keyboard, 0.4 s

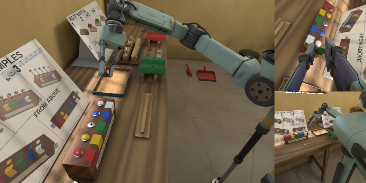R -103 300 488, -14 67 -73, -90 -38 -18, 19. Base. Camera 479, 1 62 78, 100 -1 0

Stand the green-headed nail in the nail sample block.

> a17 r5 s90 k16 e18 l7 x19
